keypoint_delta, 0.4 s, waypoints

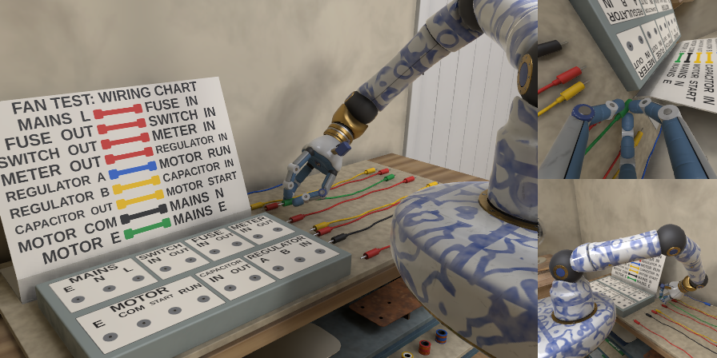R 48 391 991, -60 63 -49, -79 -39 47, 10, tips 0 -13 146, 9 6 144, -13 8 146. Base. Camera 461, 0 34 94, 100 0 0

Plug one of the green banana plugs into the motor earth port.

R502495442489487496497490493t500503499i500500499m502497499 B500500500
